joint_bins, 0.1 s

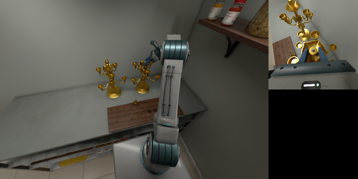R joints 21 41 -8 73 50 78 69, 670 -127 318, 26 64 -72, 92 -38 0, 35. Torso joints 604. Base. Camera 0 131 783, 65 -16 -75, -24 -97 0

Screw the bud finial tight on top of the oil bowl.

130 129 128 120 122 139 125 82 128 128 128 128
